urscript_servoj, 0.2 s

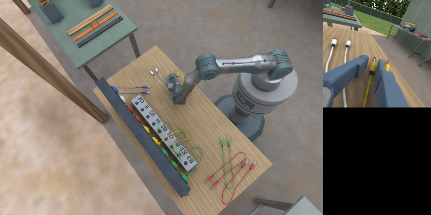R joints 30 70 93 -85 70 -18, 392 -472 24, -45 -82 -35, -88 48 0, 23. Torso joints 232. Base. Camera 836 157 1382, -15 -33 -93, -78 61 -9
servoj([0.5157, 1.2166, 1.6307, -1.4774, 1.2194, -0.3085])
rq_move(188)
set_torso([0.232])
set_base([0.000, 0.000, 0.0000])

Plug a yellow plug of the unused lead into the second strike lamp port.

servoj([0.5163, 1.2304, 1.6241, -1.4801, 1.2173, -0.3017])
set_base([0.000, 0.000, -0.0002])
